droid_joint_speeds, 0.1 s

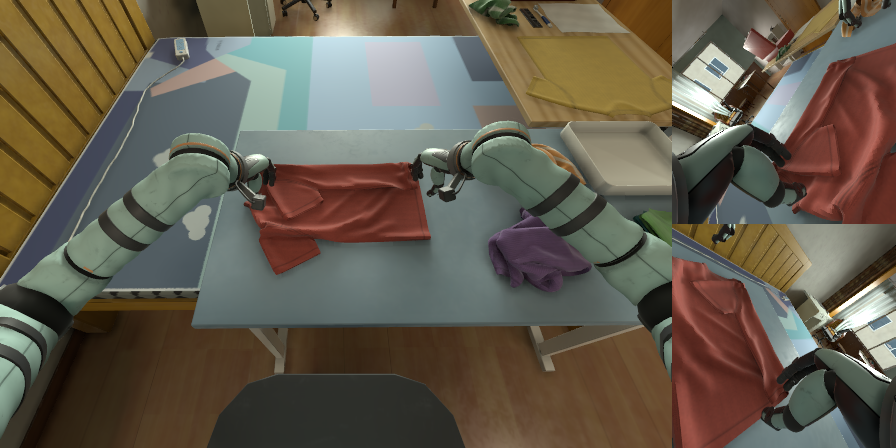R joints 41 47 -33 104 66 -77 42, 543 -184 892, 7 0 -100, 89 46 6, 33, tips 13 17 104, 17 62 105, 3 62 105. L joints 39 39 -33 112 57 -92 61, 519 145 900, 8 1 -100, -95 31 -7, 32, tips 13 -17 105, 18 -61 105, 4 -62 105. Torso joints 256. Base. Head 0 50. Camera 127 0 1370, 55 0 -83, 0 -100 0

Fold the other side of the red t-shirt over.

[-0.16, 0.00, -0.01, 0.38, -0.22, -0.47, 0.90, 0.59, 0.000, 0.000, 0.000, 0.000, 0.000, 0.000, 0.000, 0.000, 0.000, -0.19, -0.25, -0.13, 0.43, -0.25, -0.79, 1.03, 0.60, 0.000, 0.000, 0.000, 0.000, 0.000, 0.000, 0.000, 0.000, 0.000, 0.000, 0.000, 0.000, 0.00, 0.00, 0.00]
